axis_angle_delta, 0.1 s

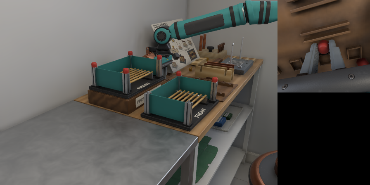R 702 324 21, 0 0 -100, -19 98 0, 21. Base. Camera -117 1295 439, 67 -65 -36, -70 -71 -1

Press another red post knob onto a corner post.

position: 0.0 0.1 1.4; rotation: 0.67 -0.74 -0.06 0.1; gripper: 0.0
